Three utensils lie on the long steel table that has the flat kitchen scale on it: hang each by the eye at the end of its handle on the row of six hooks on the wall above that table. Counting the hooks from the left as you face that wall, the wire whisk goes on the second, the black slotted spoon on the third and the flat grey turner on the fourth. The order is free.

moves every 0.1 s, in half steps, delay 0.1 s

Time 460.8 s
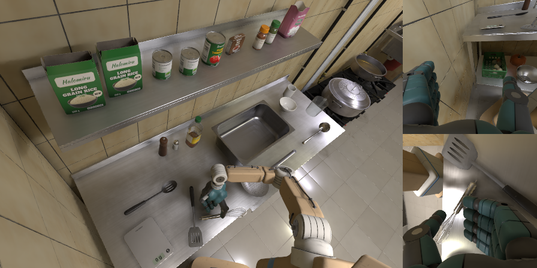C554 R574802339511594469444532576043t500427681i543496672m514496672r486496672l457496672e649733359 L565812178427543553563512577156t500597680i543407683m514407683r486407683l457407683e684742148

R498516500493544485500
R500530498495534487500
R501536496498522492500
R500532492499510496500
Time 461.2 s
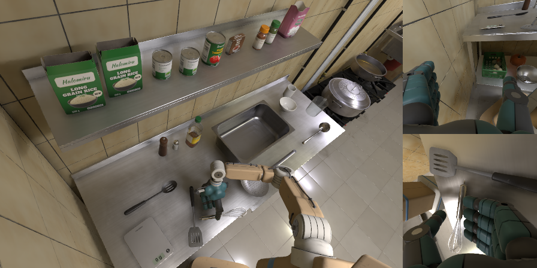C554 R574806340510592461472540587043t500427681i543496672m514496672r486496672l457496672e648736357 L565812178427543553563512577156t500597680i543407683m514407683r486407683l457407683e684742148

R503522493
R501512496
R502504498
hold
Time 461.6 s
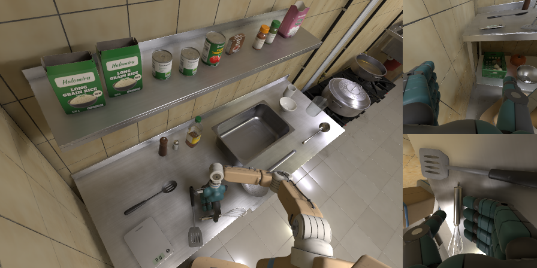C554 R574812339510591460477541588043t500427681i543496672m514496672r486496672l457496672e648741353 L565812178427543553563512577156t500597680i543407683m514407683r486407683l457407683e684742148

hold
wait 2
R501496496
hold
hold
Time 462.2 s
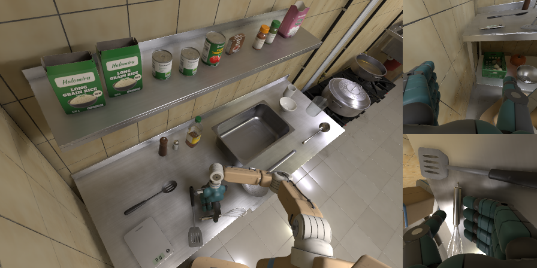C554 R574812339510591461477541588043t500427681i543496672m514496672r486496672l457496672e648741353 L565812178427543553563512577156t500597680i543407683m514407683r486407683l457407683e684742148

R502498498
hold
Ri500495496m500495496r500495496l500495496
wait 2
Ri500497497m500497497r500497497l500497497
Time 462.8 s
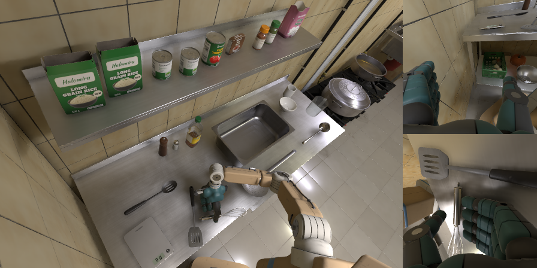C554 R574812339510591461477541588039t500427681i543493669m514493669r486493669l457493669e648741353 L565812178427543553563512577156t500597680i543407683m514407683r486407683l457407683e684742148

hold
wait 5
R502498498500502500500
R506502497500504500500
R507506496500504500500
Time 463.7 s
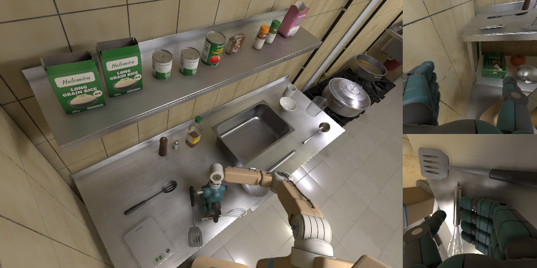C554 R574812338510591460477541588037t500427681i543490667m514490667r486490667l457490667e648741353 L565812178427543553563512577156t500597680i543407683m514407683r486407683l457407683e684742148

R507506495500504500500
R507506495502504500500
R507506495502504500500
R505506495500504500500
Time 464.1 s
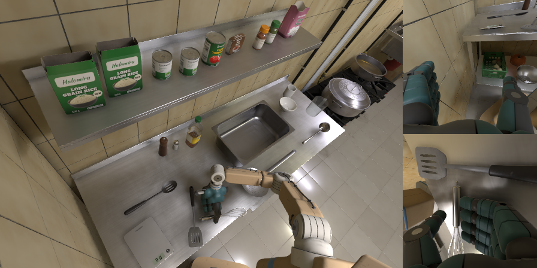C554 R576814338509591461480541589037t500427681i543490667m514490667r486490667l457490667e650741352 L565812178427543553563512577156t500597680i543407683m514407683r486407683l457407683e684742148

R503506495
R503508495
R503508493
R501508494
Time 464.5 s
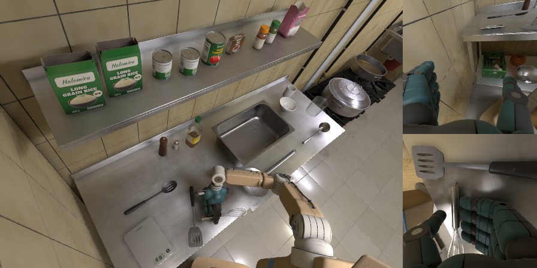C554 R577816337508591460482541589037t500427681i543490667m514490667r486490667l457490667e651743351 L565812178427543553563512577156t500597680i543407683m514407683r486407683l457407683e684742148

R501506494
R501506494
R501508494
R503508493
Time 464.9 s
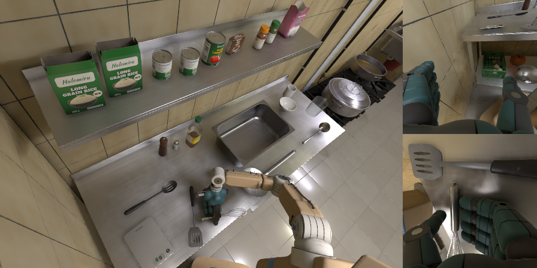C554 R577819336509591460482541589037t500427681i543490667m514490667r486490667l457490667e651745349 L565812178427543553563512577156t500597680i543407683m514407683r486407683l457407683e684742148

R501506494
R500496500
R500494500i500502501m500502501r500502501l500502501
Ri500502501m500502501r500502501l500502501
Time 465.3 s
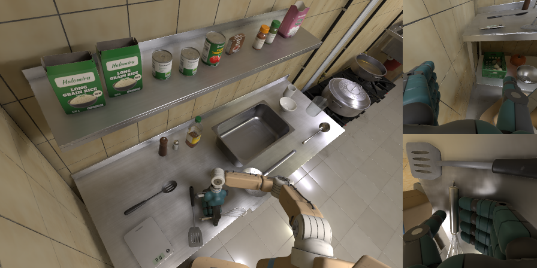C554 R577819336509591460482541590036t500427681i543489666m514489666r486489666l457489666e651745349 L566812178427543553563512577156t500597680i543407683m514407683r486407683l457407683e684742148

Ri500501500m500501500r500501500l500501500
hold
hold
Rt500514501i500499500m500499500r500499500l500499500
hold
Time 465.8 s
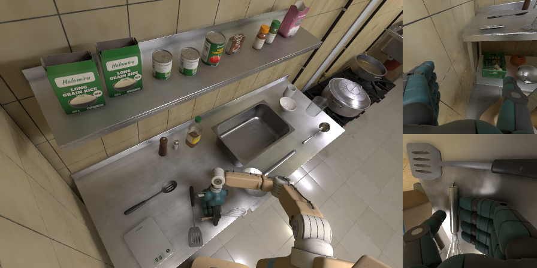C554 R577819336509591460482541590037t500428681i543490666m514490666r486490666l457490666e651745349 L565812178427543553563512577156t500597680i543407683m514407683r486407683l457407683e684742148

Rt500514501
Rt500514500
Rt500513500
Rt500512500
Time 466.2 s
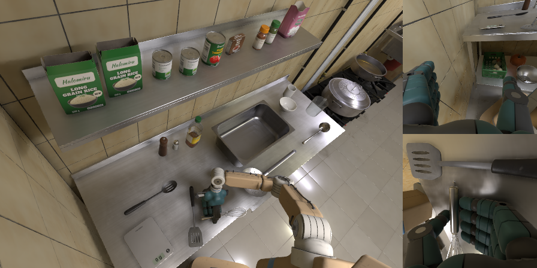C554 R577819336508591460482541590018t500445682i543489666m514489666r486489666l457489666e651745349 L565812178427543553563512577156t500597680i543407683m514407683r486407683l457407683e684742148

Rt500510501
Rt500510500i500501500m500501500r500501500l500501500
Rt500510500
hold
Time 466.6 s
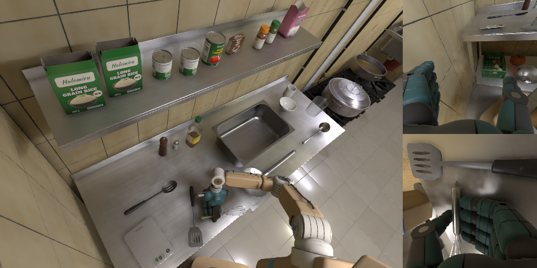C554 R577819336508591460482541589014t500450682i543490666m514490666r486490666l457490666e651745349 L566812178427543553563512577156t500597680i543407683m514407683r486407683l457407683e684742148

hold
R500478500t500508500i500498499m500498499r500498499l500498499
R498456502502502502500i500497499m500497499r500497499l500497499
R486436503500504502500
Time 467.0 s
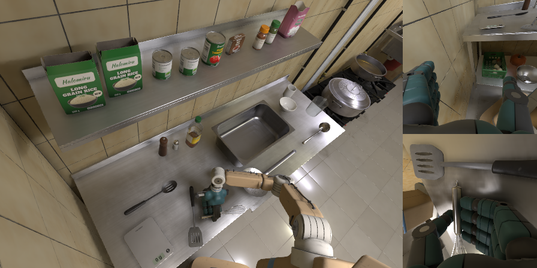C554 R576815336508592461482540590013t500452683i543491667m514491667r486491667l457491667e652741352 L565812178427543553563512577156t500597680i543407683m514407683r486407683l457407683e684742148

R472424503498506502500i500499499m500499499r500499499l500499499
R447422508499512504500i500498499m500498499r500498499l500498499
R427430512499518506500i500498498m500498498r500498498l500498498
R413438513498520509500i500497498m500497498r500497498l500497498
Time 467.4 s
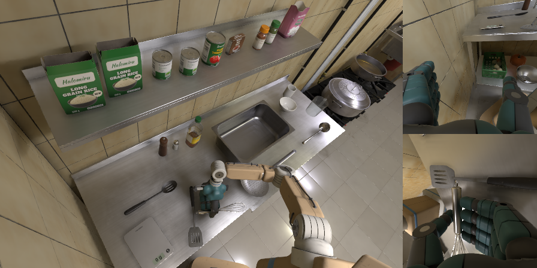C554 R565799339501592460489540591013t500452683i543490667m514490667r486490667l457490667e646732360 L566812178427543553563512577156t500597680i543407683m514407683r486407683l457407683e684742148

R411442513496522509500i500496497m500496497r500496497l500497497
R409442516496524509500l500496497
R411442515496522511500
R413442513494522511500
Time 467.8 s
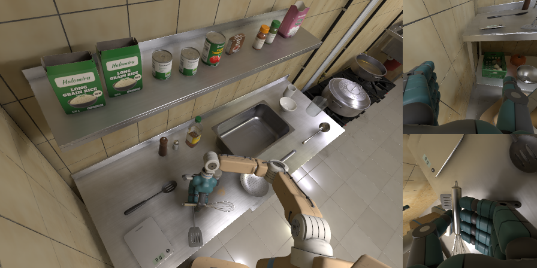C554 R545787342488590458501542591012t500452683i543489666m514489666r486489666l457489666e635730362 L565812178427543553563512577156t500597680i543407683m514407683r486407683l457407683e684742148

R415438515494524511500
R417436514494524511500
R417434514494524511500
R417432514492524510500
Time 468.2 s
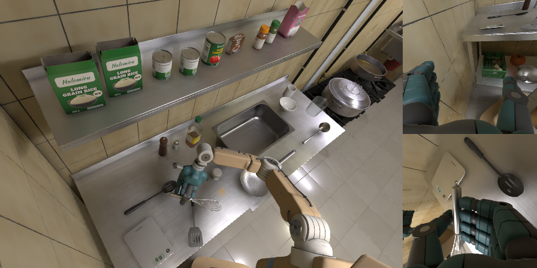C554 R529776345475587457512547587012t500452683i543489666m514489666r486489666l457489666e627728363 L565812178427543553563512577156t500597680i543407683m514407683r486407683l457407683e684742148

R419430514492524510500
R420430516492526512500
R422430515494526511500
R422432517494526511500
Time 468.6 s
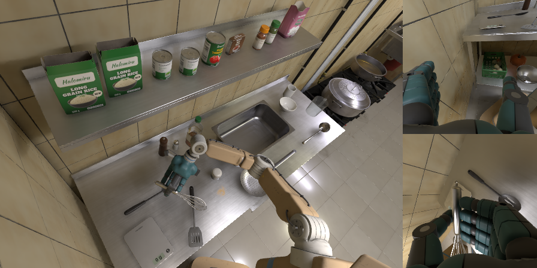C554 R508760350460581458526554580012t500452683i543489666m514489666r486489666l457489666e614724364 L565812178427543553563512577156t500597680i543407683m514407683r486407683l457407683e684742148

R420430518493526514500
R422432517493526514500
R422432515493526514500
R423430513493528514500
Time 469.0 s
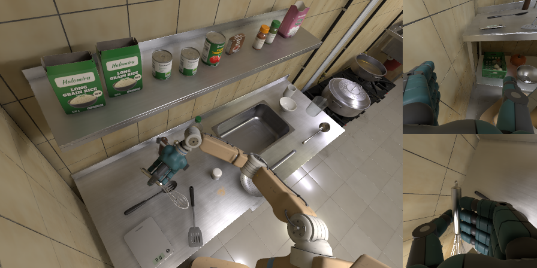C554 R492748354447575461534561572012t500452683i543489666m514489666r486489666l457489666e606722363 L565812178427543553563512577156t500597680i543407683m514407683r486407683l457407683e684742148

R422426509493528514500
R424426507493526516500
R424424507493524516500
R426422506491524516500
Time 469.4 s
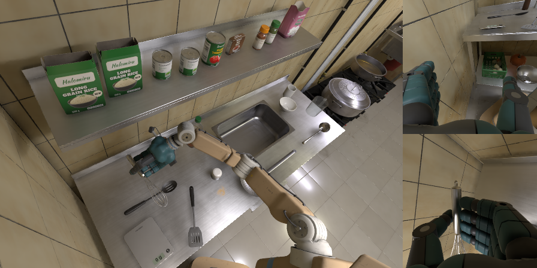C554 R475733356433567469540569561012t500452683i543489666m514489666r486489666l457489666e595719360 L565812178427543553563512577156t500597680i543407683m514407683r486407683l457407683e684742148

R428420506491524516500
R431420510493522514500
R430420516493518514500
R436432527494514511500
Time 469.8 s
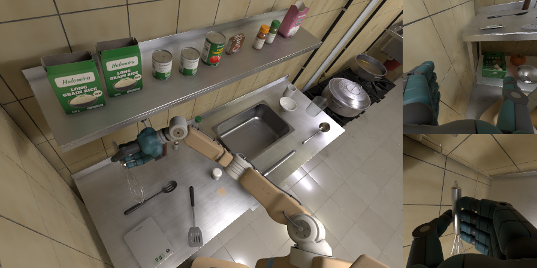C554 R456714360421557476542578548012t500452683i543489666m514489666r486489666l457489666e579712354 L565812178427543553563512577156t500597680i543407683m514407683r486407683l457407683e684742148

R444446536496510509500
R457464539
R470480534500504502500
R482492524
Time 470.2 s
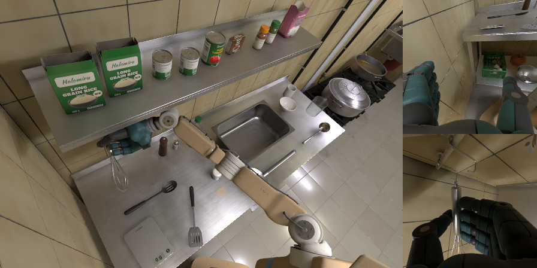C554 R446706368419554478541580543012t500452683i543489666m514489666r486489666l457489666e569701350 L565812178427543553563512577156t500597680i543407683m514407683r486407683l457407683e684742148

R492496512
R499496504
hold
hold
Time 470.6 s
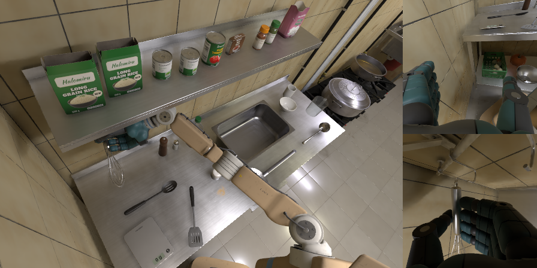C554 R444706370418554479541580544012t500452683i543489666m514489666r486489666l457489666e567699349 L565812178427543553563512577156t500597680i543407683m514407683r486407683l457407683e684742148

hold
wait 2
R505496495
hold
hold
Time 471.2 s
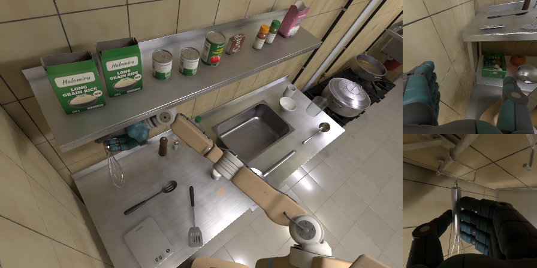C554 R444706370418554479541580544012t500452683i543489666m514489666r486489666l457489666e568700349 L565812178427543553563512577156t500597680i543407683m514407683r486407683l457407683e684742148

hold
R500500498498500502500
R494504499496500503500
R490510502496500503500
R490510500497500505500
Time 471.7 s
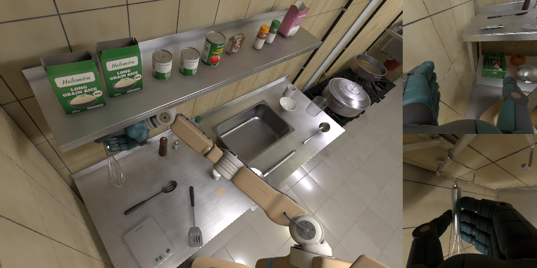C554 R443708370418552478540581542012t500451683i543489666m514489666r486489666l457489666e567699348 L565812178427543553563512577156t500597680i543407683m514407683r486407683l457407683e684742148

R492510500
R496506499498500502500
R500498498
R502496498
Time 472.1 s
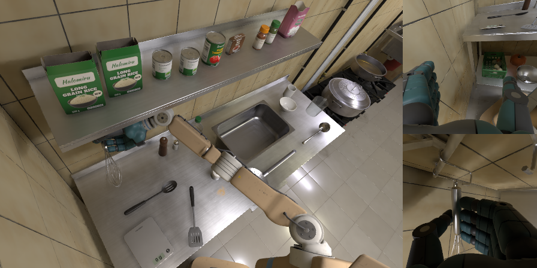C554 R441710371417550477538583541012t500451683i543489666m514489666r486489666l457489666e566699347 L565812178427543553563512577156t500597680i543407683m514407683r486407683l457407683e684742148

hold
hold
hold
R504498497
R504500497
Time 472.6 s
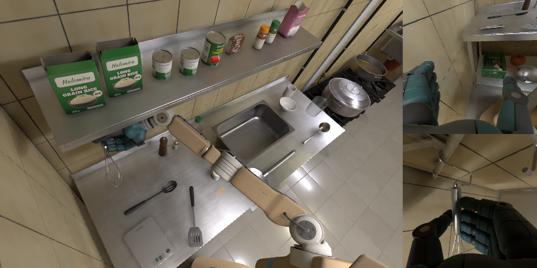C554 R440710371417550477538583541012t500451683i543489666m514489666r486489666l457489666e565698347 L565812178427543553563512577156t500597680i543407683m514407683r486407683l457407683e684742148

R504502497
R504504497
R506502499
R510498498
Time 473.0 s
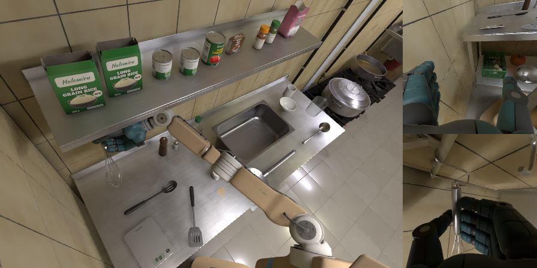C554 R440712371417550477538583541012t500451683i543489666m514489666r486489666l457489666e565699347 L565812178427543553563512577156t500597680i543407683m514407683r486407683l457407683e684742148

R512496500
R515496501
R513496502
R512498500
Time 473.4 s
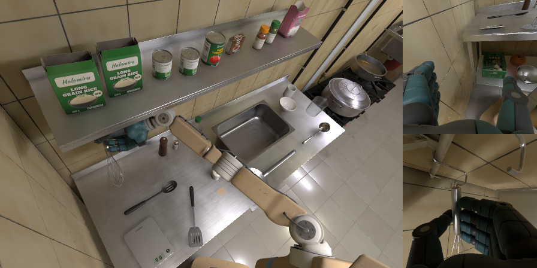C554 R442712373416550477538583541012t500452683i543489666m514489666r486489666l457489666e567700348 L565812178427543553563512577156t500597680i543407683m514407683r486407683l457407683e684742148

R510500498
R506502497
R503502495i500501501m500501501r500501501l500501501
R501504496
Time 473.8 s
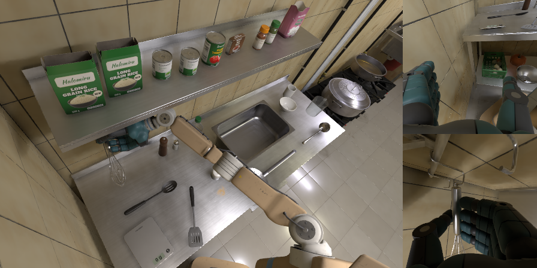C554 R443713373417550477538583541012t500451683i543489666m514489666r486489666l457489666e568701349 L565812178427543553563512577156t500597680i543407683m514407683r486407683l457407683e684742148

R499504496i500501502m500501502r500501502l500501502
R499502494
R499500494i500498499m500498499r500498499l500498499
Ri500496497m500496497r500496497l500496497
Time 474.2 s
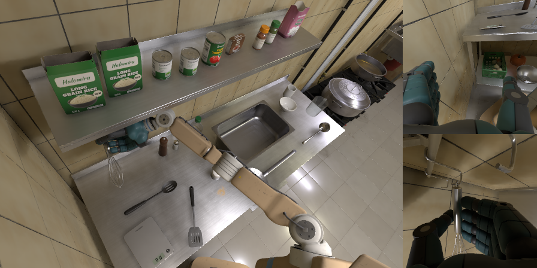C554 R442715373416550477538583541013t500452683i543492668m514492668r486492668l457492668e568702348 L565812178427543553563512577156t500597680i543407683m514407683r486407683l457407683e684742148

hold
hold
hold
hold
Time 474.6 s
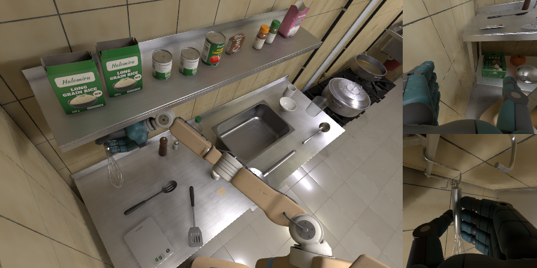C554 R442715373416550477538583541012t500452683i543490667m514490667r486490667l457490667e567702348 L565812178427543553563512577156t500597680i543407683m514407683r486407683l457407683e684742148

R503492495
hold
hold
hold
R502500498511500502500
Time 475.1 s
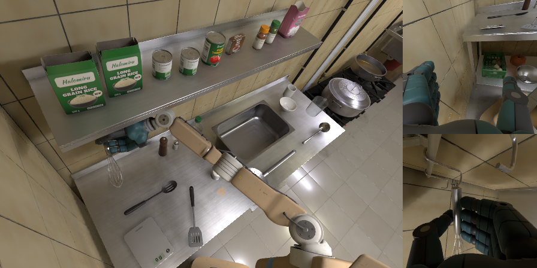C554 R442715373416550477538583541012t500452683i543490667m514490667r486490667l457490667e567702348 L565812178427543553563512577156t500597680i543407683m514407683r486407683l457407683e684742148

R500508500520500506500
R497516505527500511500i500499499m500499499r500499499l500499499
R496518509531500512500i500499498m500499498r500498498l500499498
R494518511533502512500i500498498m500498498l500498498
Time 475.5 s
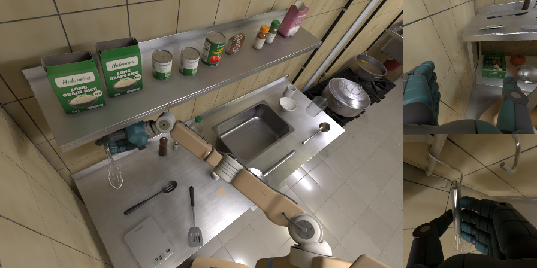C554 R441718374414548485534578553012t500452683i543490667m514490667r486490667l457490667e569706348 L565812178427543553563512577156t500597680i543407683m514407683r486407683l457407683e684742148

R494516511533502514500i500497497m500497497r500497497l500497497
R494514513533500514500i500496497m500496497r500496497l500496497
R495514517533500514500
R493512518533502514500
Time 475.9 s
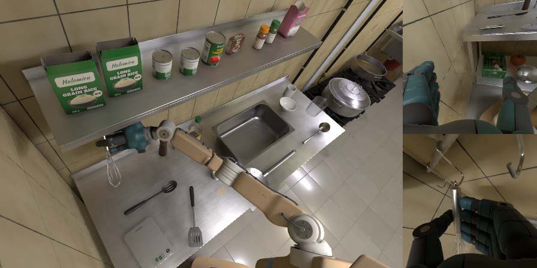C554 R439722379408540498526563573012t500452683i543490666m514490666r486490666l457490666e573715348 L565812178427543553563512577156t500597680i543407683m514407683r486407683l457407683e684742148

R494512520533504514500
R494510520533502514500i500500501m500500501r500500501l500500501
R494508520533502514500
R492508522533504514500
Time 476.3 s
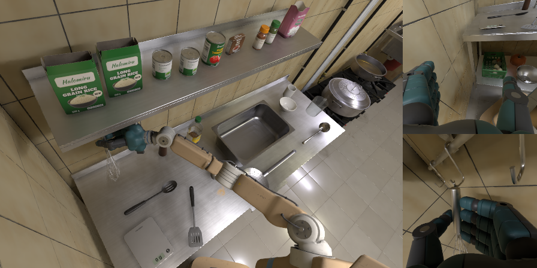C554 R437725383405531507522548585013t500451683i543490667m514490667r486490667l457490667e574719347 L565812178427543553563512577156t500597680i543407683m514407683r486407683l457407683e684742148

R491506524533502514500i500498499m500498499r500498499l500498499
R489506527533502514500i500497498m500497498r500497498l500497498
R487500527533502514500t500506500i500497498m500497498r500497498l500497498
R490496522531502514500t500505500i500498498m500498498r500498498l500498498
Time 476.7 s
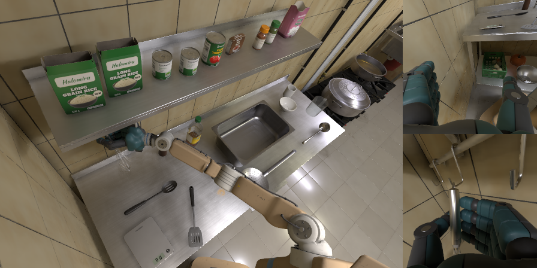C554 R434727389403519514519527594006t500457683i543489666m514489666r486489666l457489666e574721344 L565812178427543553563512577156t500597680i543407683m514407683r486407683l457407683e684742148

R493492518527502513500t500504500
R496494511522502510500t500504500i500501499m500501499r500501499l500501499
R499492506516502507500t500505500i500503501m500503501r500503501l500503501
R502492502509502504500t500505500i500504502m500504502r500504502l500504502
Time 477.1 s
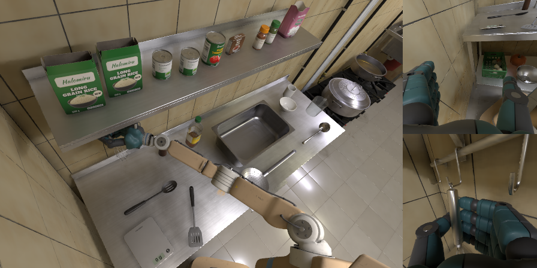C554 R432727394402507517518510598002t500461683i543489665m514489665r486489665l457489665e569719342 L565812178427543553563512577156t500597680i543407683m514407683r486407683l457407683e684742148

Rt500506499i500504502m500504502r500504502l500504502
Ri500502502m500502502r500502502l500502502
Ri500499500m500499500r500499500l500499500
Rt500503500i500498499m500498499r500498499l500498499
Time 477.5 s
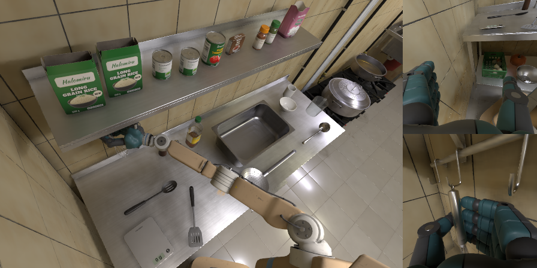C554 R432726394402506518518509598001t500466682i543492667m514492667r486492667l457492667e569719342 L565812178427543553563512577156t500597680i543407683m514407683r486407683l457407683e684742148

Rt500504500i500497499m500497499r500497499l500497499
Rt500497500i500502503m500502503r500502503l500502503
Rt500486502i500507505m500507505r500507505l500507505
hold
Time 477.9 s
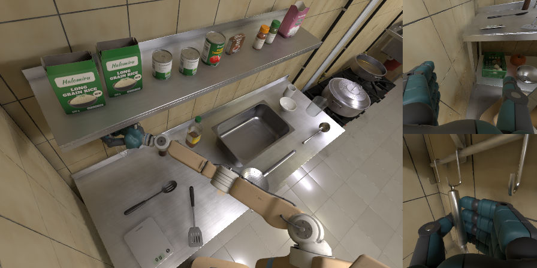C554 R432727394402506518518509598000t500466682i543492668m514492668r486492668l457492668e569719342 L565812178427543553563512577156t500597680i543407683m514407683r486407683l457407683e684742148

Rt500486501i500507504m500507504r500507504l500507504
Rt500486501i500503503m500503503r500503503l500503503
Rt500486500
Rt500487500i500500502m500500502r500500502l500500502
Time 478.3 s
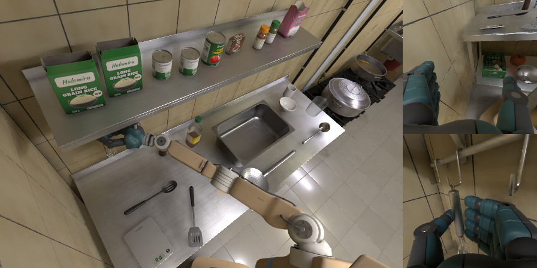C554 R432726394402506518518509598023t500450684i543499673m514499673r486499673l457499673e569719342 L565812178427543553563512577156t500597680i543407683m514407683r486407683l457407683e684742148

Rt500489499i500501502m500501502r500501502l500501502
Rt500491498
Rt500492498i500502502m500502502r500502502l500502502
Rt500492498
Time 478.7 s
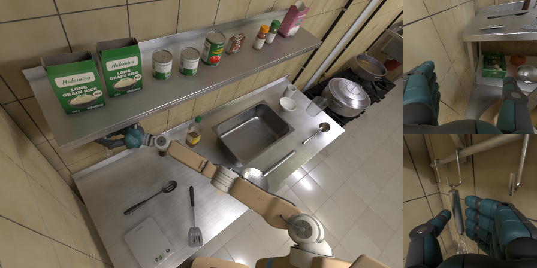C554 R432726394402506518518509598037t500438683i543500676m514500676r486500676l457500676e569719342 L565812178427543553563512577156t500597680i543407683m514407683r486407683l457407683e684742148

Rt500491498i500502502m500502502r500502502l500502502
Rt500492498i500501501m500501501r500501501l500501501
hold
hold
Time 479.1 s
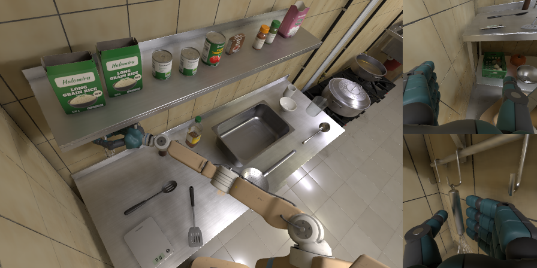C554 R432726394402506518518509598046t500430681i543502677m514502677r486502677l457502677e569719342 L565812178427543553563512577156t500597680i543407683m514407683r486407683l457407683e684742148

hold
R507492495
hold
hold
hold
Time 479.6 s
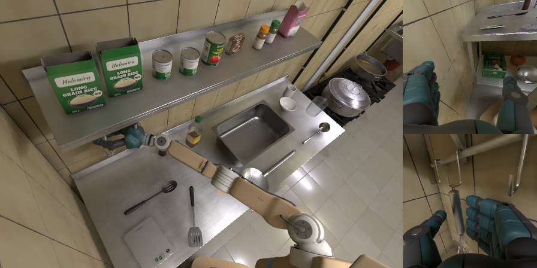C554 R432726394402506518518509598048t500428681i543502677m514502677r486502677l457502677e570719342 L565812178427543553563512577156t500597680i543407683m514407683r486407683l457407683e684742148

R523494491
R541494490
R559492490
R569488486
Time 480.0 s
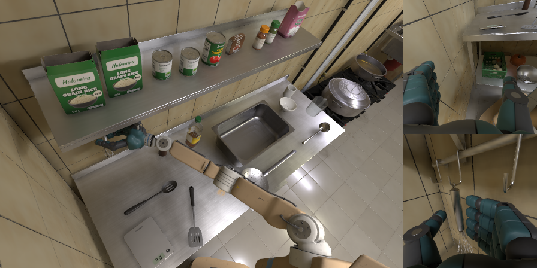C554 R436727394402507518519509598048t500428681i543502677m514502677r486502677l457502677e575724344 L565812178427543553563512577156t500597680i543407683m514407683r486407683l457407683e684742148

R572490484
R570492482
R558492484
R546492487
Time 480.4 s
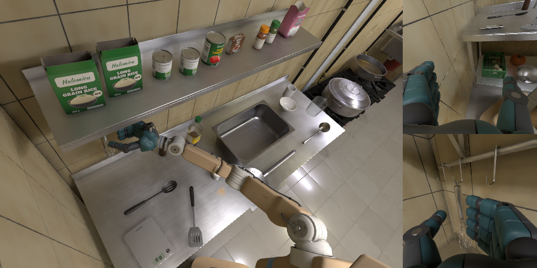C554 R450725392402506518519509598048t500428681i543502677m514502677r486502677l457502677e592732351 L565811178427543553563512577156t500597680i543407683m514407683r486407683l457407683e684742148

R531492490
R519494494
hold
R505494495
